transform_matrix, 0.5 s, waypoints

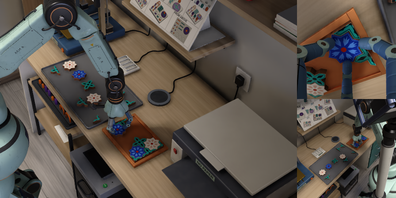R 401 -175 37, 1 -1 -100, 88 48 0, 44, tips 0 -29 147, 27 15 146, -25 16 147. Base. Camera -239 -1265 1372, 43 59 -68, 82 -57 3
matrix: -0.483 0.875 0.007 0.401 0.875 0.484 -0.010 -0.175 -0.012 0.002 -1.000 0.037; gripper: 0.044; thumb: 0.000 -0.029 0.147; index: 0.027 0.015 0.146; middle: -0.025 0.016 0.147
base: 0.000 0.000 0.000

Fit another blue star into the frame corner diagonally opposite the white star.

matrix: -0.480 0.877 0.006 0.400 0.877 0.480 -0.012 -0.175 -0.014 0.000 -1.000 0.044; gripper: 0.051; thumb: 0.000 -0.031 0.146; index: 0.028 0.016 0.147; middle: -0.027 0.015 0.146
